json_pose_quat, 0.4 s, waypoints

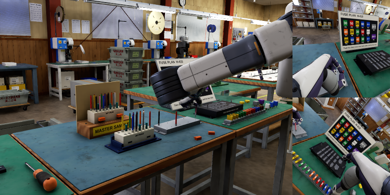R 356 -471 209, 0 0 -100, 100 0 0, 96, tips 15 -12 123, 21 106 124, 4 106 125, -13 107 122, -28 104 102. L 500 -146 86, -12 -65 -75, -98 22 -3, 0, tips 17 -36 106, 19 -52 107, 7 -44 68, -10 -41 60, -22 -40 54. Base. Camera -24 963 372, 58 -79 -20, -80 -59 2
{"right": {"position": [0.356, -0.471, 0.209], "rotation": [0.000, 0.707, 0.707, 0.000], "gripper": 0.096, "thumb": [0.015, -0.012, 0.123], "index": [0.021, 0.106, 0.124], "middle": [0.004, 0.106, 0.125], "ring": [-0.013, 0.107, 0.122], "little": [-0.028, 0.104, 0.102]}, "left": {"position": [0.500, -0.146, 0.086], "rotation": [0.268, 0.580, -0.733, 0.232], "gripper": 0.000, "thumb": [0.017, -0.036, 0.106], "index": [0.019, -0.052, 0.107], "middle": [0.007, -0.044, 0.068], "ring": [-0.010, -0.041, 0.060], "little": [-0.022, -0.040, 0.054]}, "base": [0.000, 0.000, 0.000]}

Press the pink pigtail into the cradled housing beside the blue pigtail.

{"left": {"position": [0.500, -0.145, 0.082], "rotation": [0.289, 0.577, -0.726, 0.237], "gripper": 0.001, "thumb": [0.017, -0.039, 0.105], "index": [0.019, -0.050, 0.106], "middle": [0.006, -0.044, 0.068], "little": [-0.021, -0.040, 0.054]}}
